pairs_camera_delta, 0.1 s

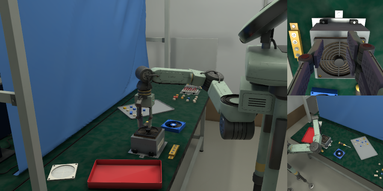R 7 135 1298, 2 95 31, -94 -9 34, 37. Base. Camera 712, -2 -95 -31

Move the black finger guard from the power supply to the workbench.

position x=+10 y=-17 z=+41 rotation rx=+0.5 ry=+0.1 rz=+0.0 | base forward=+0 left=+0 turn_left=+0.0
